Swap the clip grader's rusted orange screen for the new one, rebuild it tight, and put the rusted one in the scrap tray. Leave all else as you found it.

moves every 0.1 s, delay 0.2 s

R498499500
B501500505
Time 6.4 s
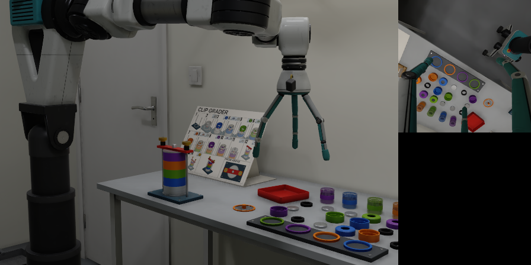C508 R555561573500600500429500570175t500404700i583548700m417548700e514478490

B504500519
B509500537
B512501552
B514501561
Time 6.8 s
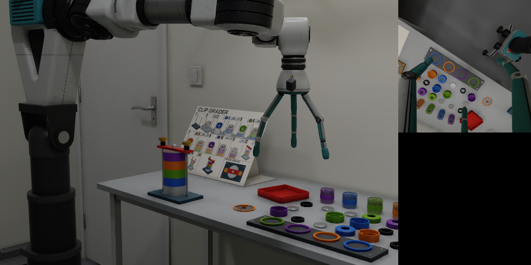C508 R556561578500600501426499568175t500404700i583548700m417548700e517478493

B515501564
B515501561
B513501551
B509500536
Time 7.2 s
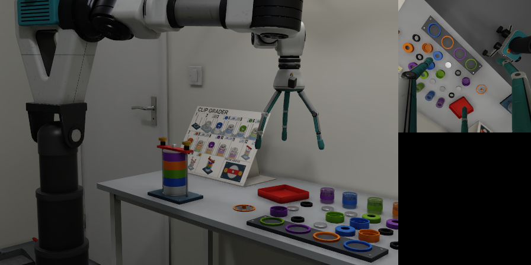C508 R558561607500600500417499556175t500404700i583548700m417548700e534478519

B504500518
hold
hold
hold
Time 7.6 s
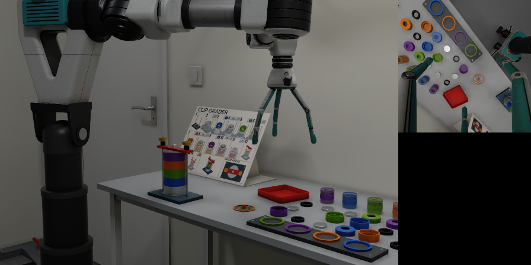C508 R557561628500600500411500546175t500404700i583548700m417548700e542478537

hold
hold
hold
hold
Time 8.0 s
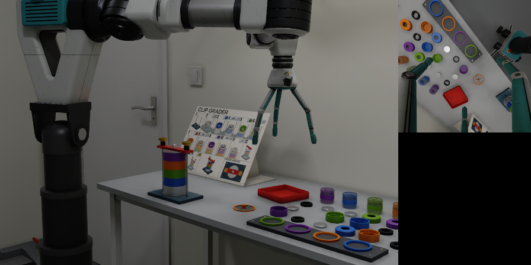C508 R557561627500600500411500546175t500404700i583548700m417548700e542478537

hold
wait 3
R497497499
hold
hold
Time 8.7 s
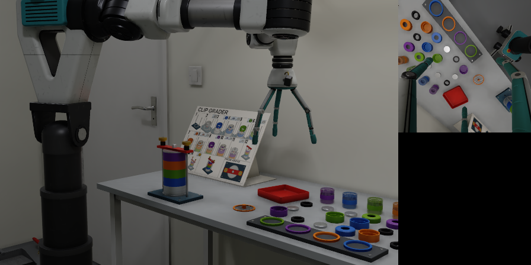C508 R557561627500600500411500546175t500404700i583548700m417548700e542478537

hold
hold
R492498505500507500500t500505500i496498500m504498500
R484498511500517500500t500510500i491495500m509495500
R471498520500531500500t500512500i490494500m510494500
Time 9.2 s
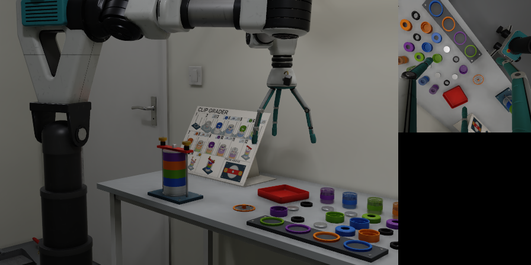C508 R556561627500600500411500546175t500404700i583548700m417548700e542478537

R460497528500544500500t500511500i491495500m509494500
R451497534500554500500t500511500i491495500m509495500
R446496538500560499500t500511500i491495500m510495500
R444497539500563499500t500511500i491495500m510495500
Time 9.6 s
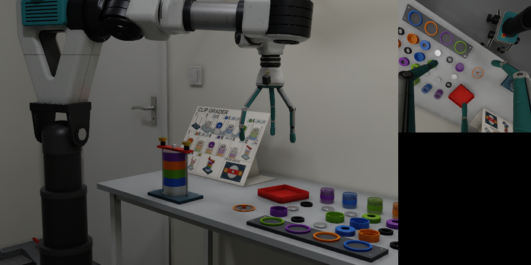C508 R547560634500600500435500576149t500419700i570541700m430540700e544481541

R443496540500564500500t500511500i491494500m510494500
R444496540501564500500t500511500i490494500m509494500e504521548
R444496540501564500500t500511500i490494500m510494500
R444496540501564500500t500511500i490495500m510494500
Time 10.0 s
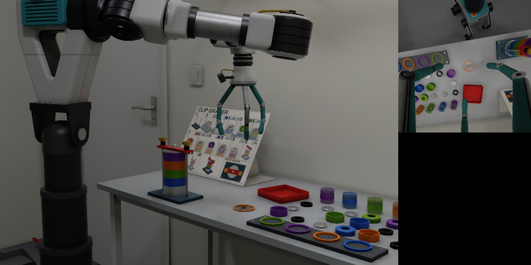C508 R528560648500600500503500600120t500434700i558534700m443533700e547490556

R443497540501564500500t500511500i490494500m510494500
R444497540501565500500t500512500i490494500m510494500
R444497539500565501500t500512500i490494500m510494500
R444496539501564501500t500512500i490494500m510494500e486508558
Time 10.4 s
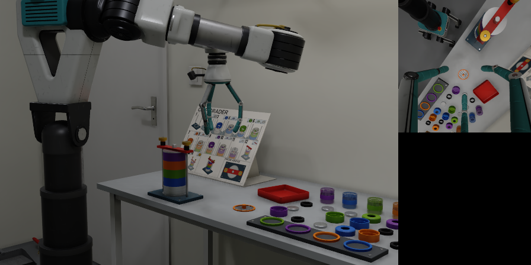C508 R512559660501600500564499577095t500447700i547527700m454527700e546498577

R447497537501561500500t500512500i489494500m511494500e486501554
R458503529501548500500t500512500i489494500m511494500
R470511520500534500500t500506500i490495500m505498500
R484516510500518500500t500504500i495497500m505497500
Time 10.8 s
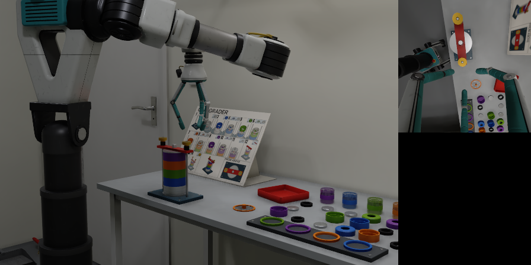C508 R491558675500600500600500505060t500465700i532519700m468518700e541503598

R493516503t500504499i497498499m504498499
R497511500501502500500t500510498i491495497m511493497
Rt500501500i499500500m501499500
Rt500497501
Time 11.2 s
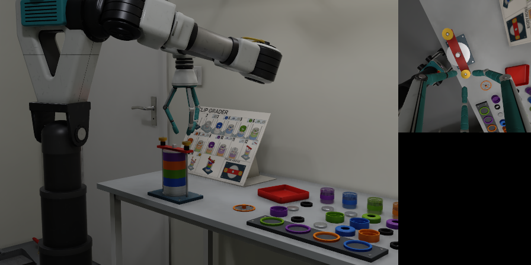C508 R486563679500600499598499483043t500473699i525514699m475514699e537506606

R499499499
R499499499500500500500
Ri501500500
hold
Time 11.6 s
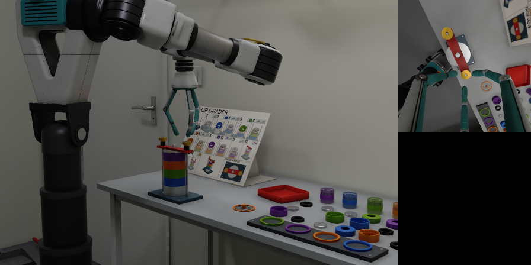C508 R486564679500600500598500482043t500472700i524514700m476514700e537507605

hold
R500507501
R501514501
R501519501
R500518500
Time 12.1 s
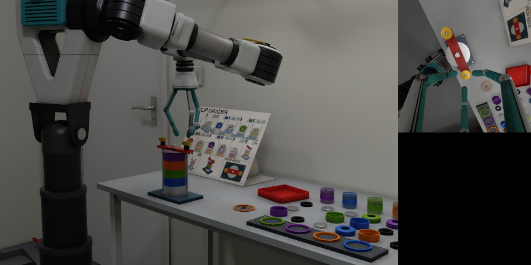C508 R486565679500600500598500482044t500472700i525514700m476514700e537507605

R499512500
hold
hold
hold
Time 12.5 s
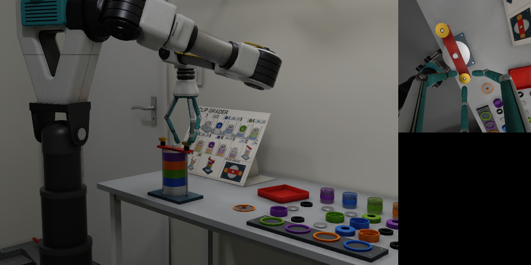C508 R487571679500600500598500482044t500472700i525514700m476514700e537510604

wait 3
Rt500506500i495497500m505497500
Rt500512500i490494500m510495500
Rt500511500i490494500m510494500
Rt500504499i495497499m506497499
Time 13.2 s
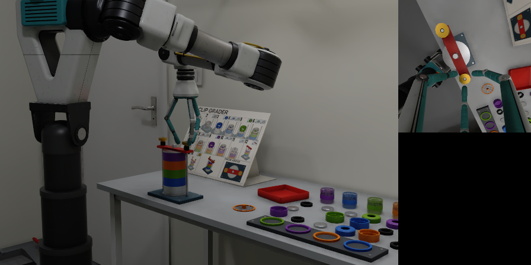C508 R487571680500600500598500482037t500476700i522513700m478512700e536510604

Rt500507497i491495496m509495496
Rt500511495i486492494m514492494
R499499500500488500500t500511496i487493495m513492495
R499499500500467500500t500510497
R499498500500448500500
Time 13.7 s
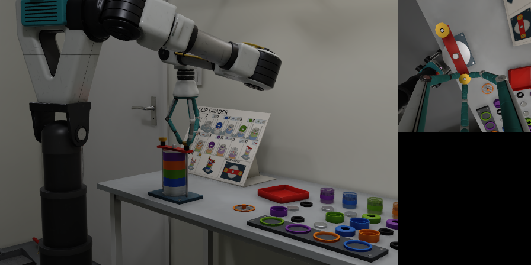C508 R486572680500600500599500483025t500482699i517509699m484510699e536510604

R499498499500437500500i489491496m514494495
R499498499500433500500e506486498
R499498499500432500500i491490496m515496495
R499498499500432500500
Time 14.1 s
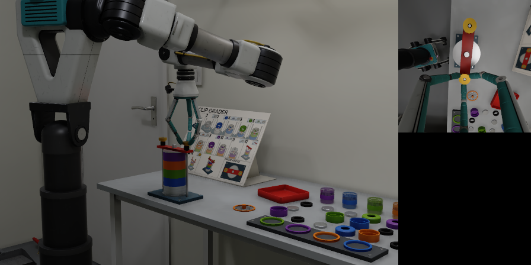C508 R487572680500600500591500541024t500482699i515511699m483508699e537508604

R499498499500432500500
R498498500500432500500
R498498500500432500500e504488499
R498498500500432500500
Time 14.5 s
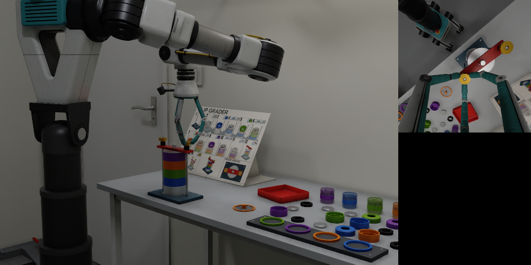C508 R487572679500600500534500594024t500482699i516509699m484509699e539504604

R498498500500432500500
R498499500500432500500
R498498500500432500500
R498498500500432500500
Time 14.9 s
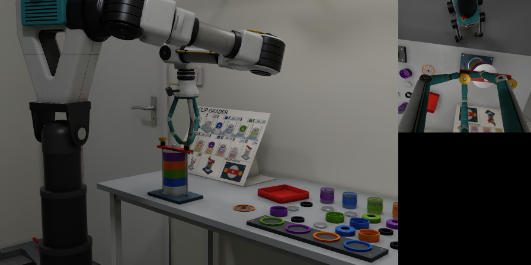C508 R487572680500600500456500590024t500482699i516509699m484509699e539501605

R498498499500432500500e503489500
R498498499500432499500
R498498499500432499500
R498498499500432500500i489492496m513493495
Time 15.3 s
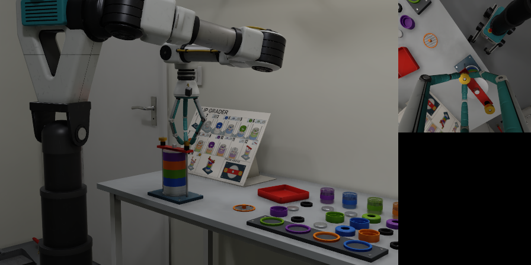C508 R487571680499600500405499531024t500482699i517509699m484509699e540498605

R498498499500432500500
R498498499500432500500e503490498
R498498499500432500500
R498498499500432500500
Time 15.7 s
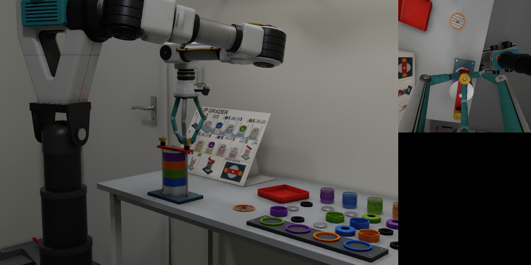C508 R487571680500600500412500453024t500482699i516509699m484509699e541495606

R499498499500433500500
R499498499500432500500
R498498499500432500500e502491499
R498498500500444500500
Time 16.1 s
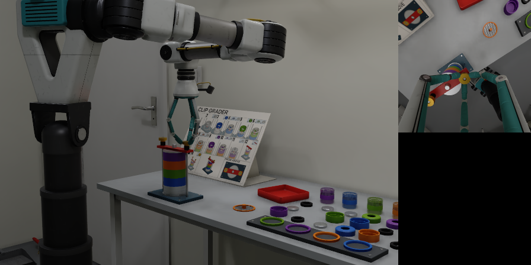C508 R487571680500600500472500404024t500481699i516509699m484509699e541492606

R498498500500466500500
hold
hold
R499498499501499500500
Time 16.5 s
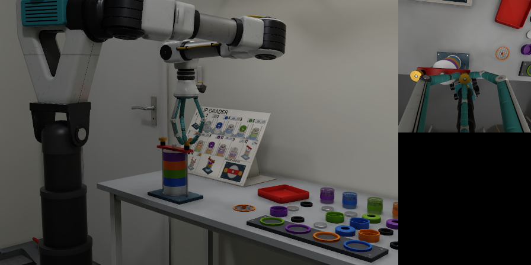C508 R487571680500600500530500405024t500482699i517509699m484509699e541490607

hold
hold
R499499500500501500500t500507498i492493497m510495497
R498499500500506500500t500503499i497498499m503498499
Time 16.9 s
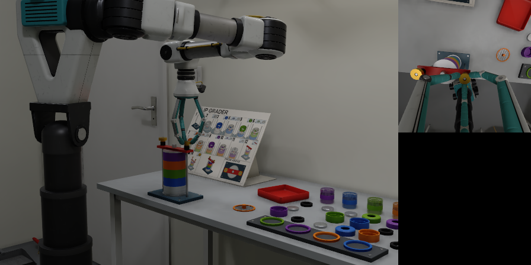C508 R487571680500600500532500405024t500482699i517509699m484509699e541490606

R498498500500523500500t500499500i501500500m499500500
R498498499500543500500t500499500i501501500m499500500
R499499499500558500500t500498500i501501500m498500500
R499499499499565500500t500498500i501502500m498501500e500506497
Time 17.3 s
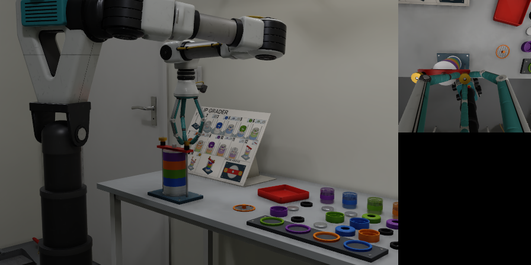C508 R486571680499600500518500402028t500480699i518509699m483510699e541490606

R499499499500567500500t500495500i503502500m496503500
R499499500500568500500i503502500
R498499500500568500500t500497500m497502500
R499499500500568500500i501501500e500506497
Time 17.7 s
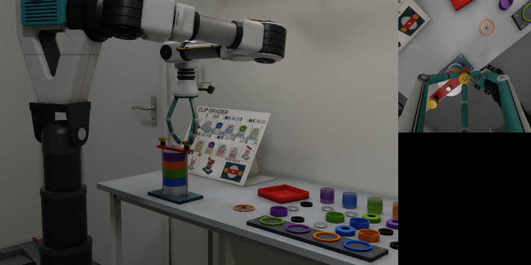C508 R487571680499600500445500416035t500476699i521512699m479512699e541492606

R498499500500567500500t500499500
R498499500500567500500i501501500
R498499499500568500500
R499499499500568500500
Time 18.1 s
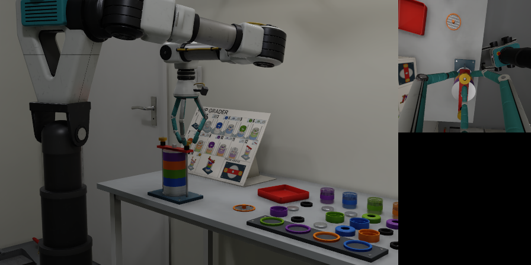C508 R487571680500600501402500481039t500474699i522513699m477513699e541495605

R499499499500568500500e499508497
R498499500500568500500
R498499500500568500500
R498498500500568500500e500507496
